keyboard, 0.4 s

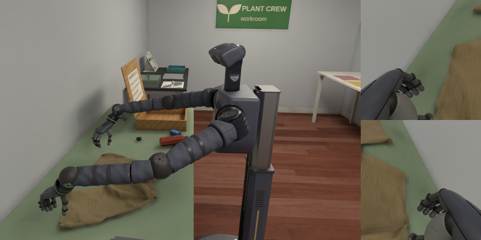R -440 706 1553, -5 100 -5, -72 -7 -69, 46, tips 15 16 124, 21 77 125, 4 78 125, -13 78 121, -28 80 109. L -463 706 941, -6 100 3, 85 7 -53, 46, tips 15 -16 124, 21 -77 125, 4 -77 125, -12 -78 122, -28 -80 109. Base. Camera 1588, 1 33 94, 100 -2 0

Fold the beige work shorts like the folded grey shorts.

R> r1 L> r2
